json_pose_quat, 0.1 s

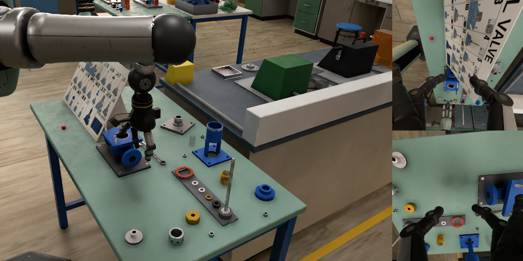R 420 -191 150, 1 1 -100, 1 100 1, 55, tips 0 -37 145, 23 102 129, 0 36 146, -23 103 129. L 461 302 302, 0 -26 -97, 100 0 0, 47, tips 0 33 145, 23 -103 129, 0 -32 147, -23 -103 129. Base. Camera -8 -1040 778, 51 70 -50, 83 -56 7
{"right": {"position": [0.420, -0.191, 0.150], "rotation": [0.003, 0.003, 1.000, 0.004], "gripper": 0.055, "thumb": [0.000, -0.037, 0.145], "index": [0.023, 0.102, 0.129], "middle": [0.000, 0.036, 0.146], "ring": [-0.023, 0.103, 0.129]}, "left": {"position": [0.461, 0.302, 0.302], "rotation": [0.093, 0.701, 0.701, -0.090], "gripper": 0.047, "thumb": [0.000, 0.033, 0.145], "index": [0.023, -0.103, 0.129], "middle": [0.000, -0.032, 0.147], "ring": [-0.023, -0.103, 0.129]}, "base": [0.000, 0.000, 0.000]}

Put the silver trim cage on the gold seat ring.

{"right": {"position": [0.415, -0.241, 0.134], "rotation": [0.000, 0.003, 1.000, 0.000], "gripper": 0.056, "thumb": [0.000, -0.038, 0.145], "middle": [0.000, 0.036, 0.147]}, "left": {"position": [0.461, 0.301, 0.302], "rotation": [0.093, 0.701, 0.702, -0.090], "gripper": 0.048, "index": [0.023, -0.102, 0.129], "middle": [0.000, -0.032, 0.146], "ring": [-0.023, -0.102, 0.129]}}
